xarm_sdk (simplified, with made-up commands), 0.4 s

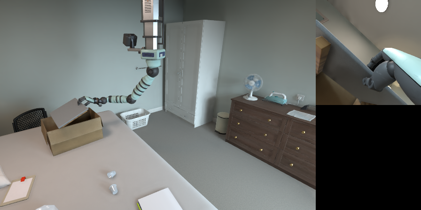R 627 306 318, 52 74 -43, 14 42 90, 7, tips 14 33 124, 21 55 123, 5 54 122, -11 53 120, -30 56 109. Base. Camera -632 1412 918, 35 -86 -37, -92 -38 0
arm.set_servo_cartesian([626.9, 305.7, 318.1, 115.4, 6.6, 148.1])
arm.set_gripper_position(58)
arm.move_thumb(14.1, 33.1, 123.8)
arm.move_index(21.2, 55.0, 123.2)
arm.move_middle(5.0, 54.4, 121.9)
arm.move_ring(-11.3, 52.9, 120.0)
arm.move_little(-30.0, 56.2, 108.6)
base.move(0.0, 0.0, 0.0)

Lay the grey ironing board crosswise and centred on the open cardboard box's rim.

arm.set_servo_cartesian([617.6, 288.2, 269.8, 117.7, 1.6, 145.9])
arm.set_gripper_position(0)
arm.move_thumb(14.7, 58.6, 113.0)
arm.move_index(20.3, 42.8, 117.6)
arm.move_middle(5.0, 50.0, 119.3)
arm.move_ring(-11.3, 50.3, 119.3)
arm.move_little(-31.0, 56.1, 108.7)
